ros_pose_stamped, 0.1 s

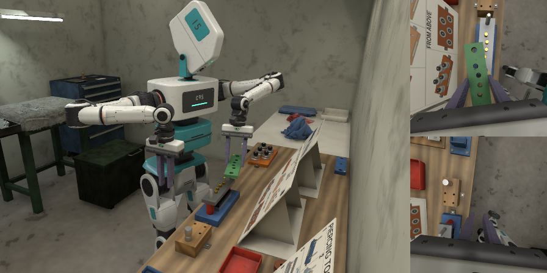R 351 -360 179, 0 0 -100, -94 -33 0, 24. L 388 -14 163, 10 -16 -98, -86 -52 0, 56. Base. Camera 1110 -936 687, -66 67 -33, 71 71 2
right_pose: {position: {x: 0.3509, y: -0.3597, z: 0.1786}, orientation: {x: -0.815, y: 0.579, z: 0.001, w: 0.000}}
right_gripper: {position: 0.0244}
left_pose: {position: {x: 0.3883, y: -0.0140, z: 0.1631}, orientation: {x: 0.867, y: -0.489, z: 0.083, w: 0.047}}
left_gripper: {position: 0.0559}
base: {forward: 0.0000, left: 0.0000, turn_left: 0.000}

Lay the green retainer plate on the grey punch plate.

right_pose: {position: {x: 0.3503, y: -0.3598, z: 0.1788}, orientation: {x: -0.815, y: 0.579, z: 0.002, w: 0.001}}
left_pose: {position: {x: 0.3982, y: -0.0739, z: 0.1670}, orientation: {x: 0.838, y: -0.535, z: 0.089, w: 0.055}}
left_gripper: {position: 0.0459}
